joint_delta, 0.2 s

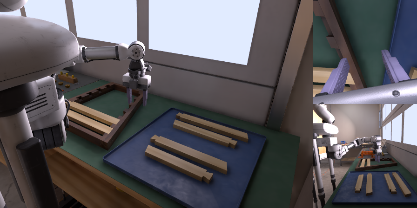R joints -59 106 78 114 71 95 -72, 666 -7 103, 0 1 -100, 24 -97 -1, 58. Torso joints 523. Base. Camera -41 -530 525, 77 46 -44, 52 -85 2

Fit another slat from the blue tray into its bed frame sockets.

R590491509455519504631500
